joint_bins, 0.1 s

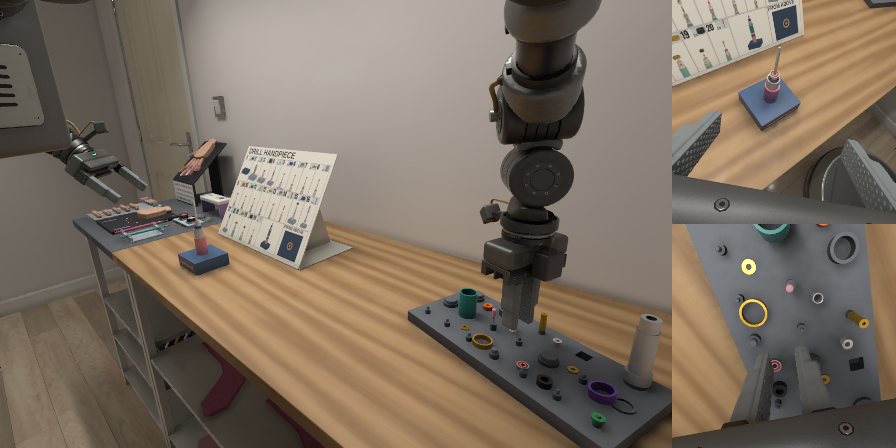R joints 83 86 -124 82 -50 5 51, 295 -691 82, 0 0 -100, 61 -80 0, 22. L joints 92 41 -124 102 -13 11 72, 542 129 211, 13 -72 -68, -98 -18 0, 110. Torso joints 853. Camera -221 -543 390, 93 21 -31, 20 -98 -5

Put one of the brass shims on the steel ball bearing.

121 126 126 113 135 139 119 50 128 128 128 128 128 128 128 255 128
